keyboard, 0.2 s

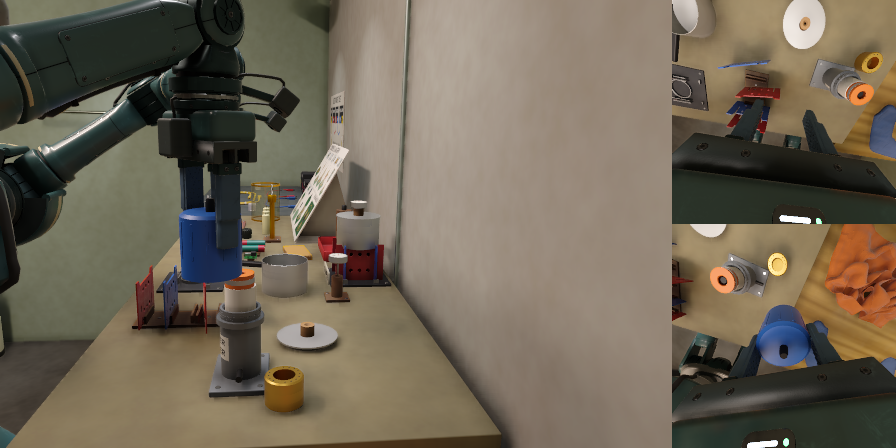R -129 113 517, 0 100 0, 66 0 -75, 61. L -169 134 760, 1 100 0, 11 0 -99, 56. Base. Camera 1181, 0 20 98, 100 -2 0

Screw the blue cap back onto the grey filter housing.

R> d3 f1 w44 q7 x9 L> a16 r1 w44
